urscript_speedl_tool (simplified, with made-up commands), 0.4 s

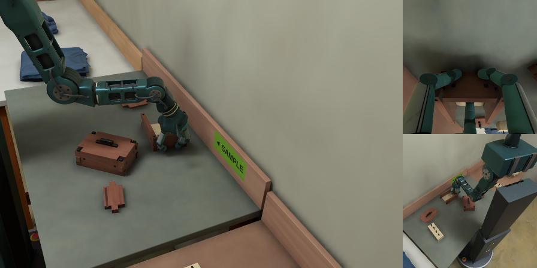R -52 838 1157, -9 97 25, -98 -13 14, 38, tips 0 -28 152, 24 14 152, -23 14 153. Base. Camera 860, 4 56 82, 100 -7 0

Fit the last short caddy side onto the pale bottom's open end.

speedl(in_tool([-0.002, 0.001, -0.002, 0.01, 0.02, 0.00]), a=5)
rq_move(190)
set_thumb([0.000, 0.000, 0.000])
set_index([0.000, 0.000, 0.000])
set_middle([0.000, 0.000, 0.000])
set_base([0.000, 0.000, 0.000])
